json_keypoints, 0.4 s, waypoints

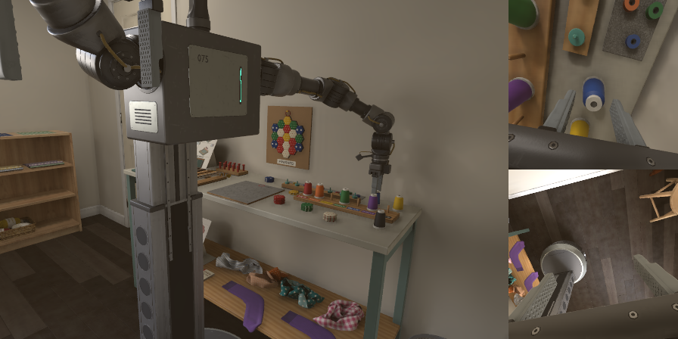R 426 -467 1249, 0 0 -100, 0 -100 0, 110. L 357 711 866, 0 0 -100, 0 100 0, 50. Base. Camera 721 -604 1226, -60 77 -22, 79 62 2
{"right": {"points": [426.3, -467.5, 1369.4, 426.3, -402.5, 1249.4, 426.2, -532.5, 1249.4]}, "left": {"points": [357.0, 711.3, 986.3, 356.8, 746.2, 866.3, 356.7, 676.2, 866.3]}, "base": [0.0, 0.0, 0.000]}

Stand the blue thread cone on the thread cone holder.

{"right": {"points": [426.3, -467.4, 1369.4, 426.4, -402.4, 1249.4, 426.3, -532.4, 1249.4]}, "left": {"points": [356.7, 712.2, 970.1, 356.7, 747.2, 850.1, 356.6, 677.3, 850.1]}}
